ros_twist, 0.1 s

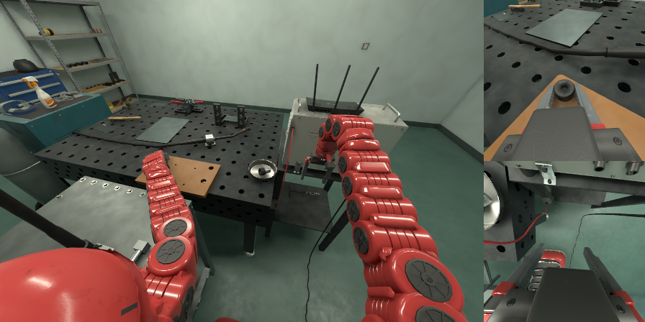R 717 -160 107, 0 0 -100, 0 -100 0, 80. L 749 649 36, 64 52 -57, 63 -77 0, 39. Camera 165 19 632, 73 19 -65, 25 -97 0

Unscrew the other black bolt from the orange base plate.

right_twist: {linear: {x: 0.008, y: -0.001, z: -0.002}, angular: {x: 0.00, y: 0.00, z: -0.01}}
right_gripper: {position: 0.080}
left_twist: {linear: {x: 0.019, y: -0.006, z: -0.006}, angular: {x: 0.00, y: -0.03, z: 0.60}}
left_gripper: {position: 0.030}
